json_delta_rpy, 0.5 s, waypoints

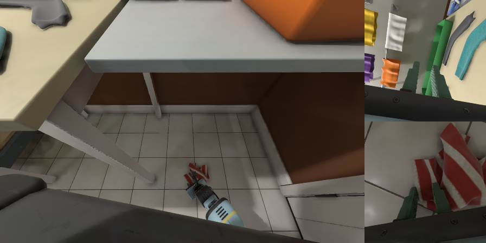R 409 -31 28, 31 29 -91, 68 -73 0, 29. L 322 450 957, 100 -2 -6, -6 -1 -100, 23. Base. Head 9 57. Camera 314 11 878, 53 9 -84, 16 -99 0

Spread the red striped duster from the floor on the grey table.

{"right": {"position": {"x": 14.6, "y": 20.7, "z": 10.6}, "rotation": {"roll": -3.4, "pitch": 3.6, "yaw": 3.1}, "grip": 0.27}, "left": {"position": {"x": 0.0, "y": -0.1, "z": 0.0}, "rotation": {"roll": -0.1, "pitch": 0.5, "yaw": -0.1}}, "base": {"forward": 0.4, "left": 0.1, "turn_left": 0.0}, "head": {"pan": 0.0, "tilt": -0.1}}
